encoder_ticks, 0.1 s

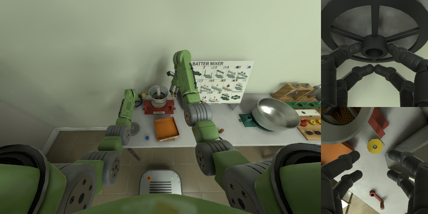R joints -8 34 42 36 121 147 166, 641 -117 235, -1 -1 -100, 80 -60 0, 43, tips 18 -30 146, 18 29 147, -18 29 147, -18 -29 147. L joints 0 23 23 42 152 63 93, 736 242 47, 55 16 -82, -29 96 -1, 35, tips 19 25 147, 18 -26 147, -18 -7 142, -18 7 142. Torso joints 828. Base. Head 0 55. Camera 110 1 804, 57 0 -82, 0 -100 0
1954,2436,2523,2458,3422,3715,3936,43,18,-30,146,18,29,147,-18,29,147,-18,-29,147,2053,2309,2305,2521,3776,2759,3111,35,19,25,147,18,-26,147,-18,-7,142,-18,7,142,828,0,0,2048,2045,2670

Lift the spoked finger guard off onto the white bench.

1954,2441,2517,2464,3428,3713,3945,43,18,-30,146,18,29,147,-18,29,147,-18,-29,147,2051,2323,2277,2504,3782,2719,3130,20,18,11,143,18,-5,141,-18,-7,141,-18,6,141,828,0,0,2048,2046,2671
